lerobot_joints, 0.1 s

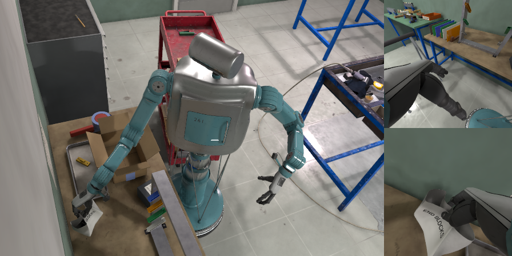R joints 21 20 9 83 -8 -71 64, 522 -484 98, 23 9 -97, 36 -93 0, 0, tips 20 47 121, 22 60 125, 5 43 110. L joints -26 39 22 128 68 -69 23, 300 290 169, -17 -57 -81, -98 -1 21, 96, tips 15 12 123, 21 -106 124, 4 -106 125. Torso joints 376. Base. Camera 1226 -86 1526, -68 1 -73, -10 99 11
{"right_j1.pos": 20.6, "right_j2.pos": 20.1, "right_j3.pos": 8.8, "right_j4.pos": 82.7, "right_j5.pos": -8.3, "right_j6.pos": -71.5, "right_j7.pos": 64.3, "right_grip.pos": 0, "right_thumb_x.pos": 19.9, "right_thumb_y.pos": 47.2, "right_thumb_z.pos": 120.6, "right_index_x.pos": 22.4, "right_index_y.pos": 59.6, "right_index_z.pos": 125.4, "right_middle_x.pos": 5.0, "right_middle_y.pos": 42.9, "right_middle_z.pos": 110.2, "left_j1.pos": -26.5, "left_j2.pos": 38.8, "left_j3.pos": 21.8, "left_j4.pos": 128.2, "left_j5.pos": 68.0, "left_j6.pos": -69.2, "left_j7.pos": 22.7, "left_grip.pos": 100, "left_thumb_x.pos": 15.2, "left_thumb_y.pos": 12.0, "left_thumb_z.pos": 123.1, "left_index_x.pos": 21.2, "left_index_y.pos": -105.7, "left_index_z.pos": 124.2, "left_middle_x.pos": 4.1, "left_middle_y.pos": -106.2, "left_middle_z.pos": 125.3, "t1.pos": 375.8, "forward.pos": 0.0, "left.pos": 0.0, "turn_left.pos": 0.0}

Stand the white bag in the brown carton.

{"right_j1.pos": 20.0, "right_j2.pos": 20.5, "right_j3.pos": 9.6, "right_j4.pos": 88.6, "right_j5.pos": -7.5, "right_j6.pos": -76.9, "right_j7.pos": 62.9, "right_grip.pos": 0, "right_thumb_x.pos": 18.8, "right_thumb_y.pos": 57.9, "right_thumb_z.pos": 116.5, "right_index_x.pos": 20.9, "right_index_y.pos": 46.5, "right_index_z.pos": 120.3, "right_middle_x.pos": 5.7, "right_middle_y.pos": 37.1, "right_middle_z.pos": 105.4, "left_j1.pos": -26.5, "left_j2.pos": 38.8, "left_j3.pos": 21.8, "left_j4.pos": 128.2, "left_j5.pos": 68.0, "left_j6.pos": -69.1, "left_j7.pos": 22.7, "left_grip.pos": 100, "left_thumb_x.pos": 15.1, "left_thumb_y.pos": 11.9, "left_thumb_z.pos": 123.1, "left_index_x.pos": 21.2, "left_index_y.pos": -105.6, "left_index_z.pos": 124.3, "left_middle_x.pos": 4.1, "left_middle_y.pos": -106.1, "left_middle_z.pos": 125.3, "t1.pos": 375.8, "forward.pos": -0.1, "left.pos": 0.2, "turn_left.pos": 0.0}
